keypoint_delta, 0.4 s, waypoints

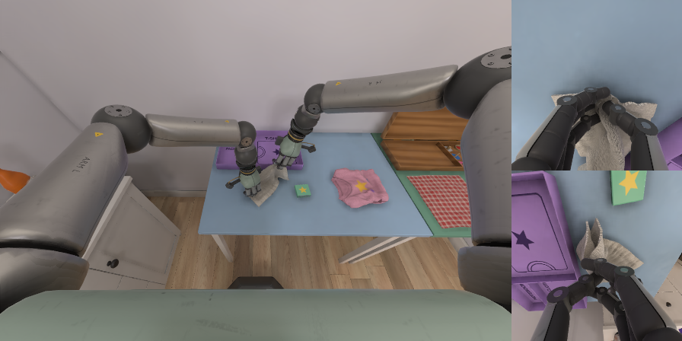R 99 539 461, -26 97 0, -1 0 -100, 0, tips 0 0 140, 23 -13 140, 0 11 151, -23 -13 140. L -23 639 386, 4 100 -3, -50 4 86, 6, tips 0 16 144, 23 9 142, 0 -7 147, -23 4 144. Base. Head 0 52. Camera 1441, 0 79 62, 100 0 0

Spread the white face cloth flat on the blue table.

R499498500502501499502501499t500512492i500500500m500474488r500500500 L499480499501500501494502511t500478489i500503498m500517492r500507495 B500500500
